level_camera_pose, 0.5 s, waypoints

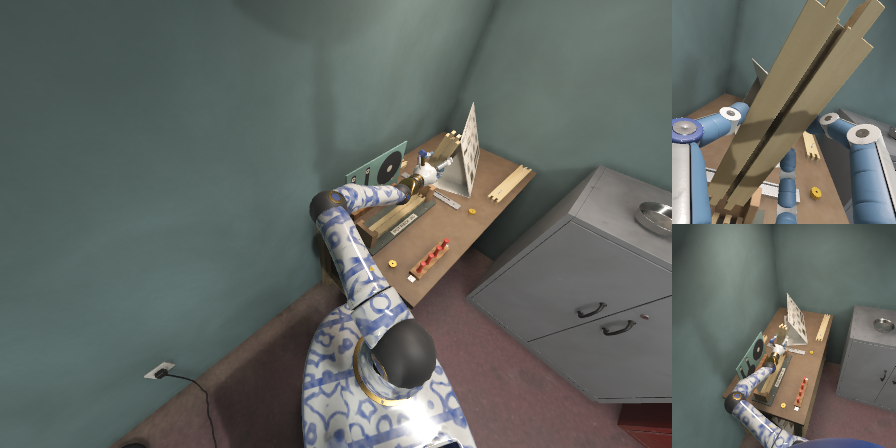R 406 527 731, 74 -6 67, 67 19 -72, 53, tips 0 -47 146, 22 19 144, -22 18 144. Base. Camera 778, 0 78 63, 100 0 0
R602632433574494567567519428053t500500500i500500500m500500500 B500500500

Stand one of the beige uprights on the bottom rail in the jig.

R603639432575494566566519427039t500520496i497484497m502489498
